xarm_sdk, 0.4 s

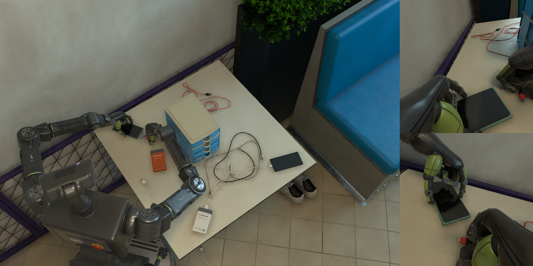R 558 -12 -4, -17 27 -95, 84 55 1, 12, tips 18 28 106, 17 66 108, 7 44 74, -10 41 66, -21 39 60. L 586 106 14, -5 -41 -91, -99 16 -2, 47, tips 18 -3 124, 15 -85 125, 6 -45 63, -10 -43 56, -22 -42 51. Base. Camera -366 -558 1812, 48 14 -86, 25 -97 -2
right.set_servo_cartesian([558.5, -12.3, -4.1, 179.6, -18.3, 123.3])
right.set_gripper_position(102)
right.move_thumb(17.5, 28.2, 106.1)
right.move_index(17.4, 65.6, 107.7)
right.move_middle(6.6, 43.9, 73.7)
right.move_ring(-9.9, 40.6, 66.3)
right.move_little(-21.0, 39.3, 59.8)
left.set_servo_cartesian([585.8, 105.5, 14.1, -178.9, -24.5, -99.7])
left.set_gripper_position(418)
left.move_thumb(17.9, -2.8, 124.4)
left.move_index(15.3, -84.7, 125.3)
left.move_middle(6.3, -45.4, 62.6)
left.move_ring(-10.1, -42.9, 55.7)
left.move_little(-22.0, -41.6, 50.7)
base.move(0.0, 0.0, 0.0)

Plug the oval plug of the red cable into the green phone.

right.set_servo_cartesian([559.2, -12.1, -8.2, 179.6, -18.3, 123.2])
right.set_gripper_position(36)
right.move_thumb(17.6, 33.2, 106.1)
right.move_index(18.4, 60.6, 107.7)
right.move_middle(6.6, 43.7, 73.5)
right.move_little(-21.7, 39.2, 59.2)
left.set_servo_cartesian([585.4, 106.4, 11.0, -178.6, -24.3, -99.9])
left.set_gripper_position(283)
left.move_thumb(14.7, -14.3, 124.5)
left.move_index(16.1, -72.8, 125.1)
left.move_middle(6.3, -44.7, 63.2)
left.move_ring(-10.3, -43.1, 55.6)
left.move_little(-21.6, -41.6, 50.7)
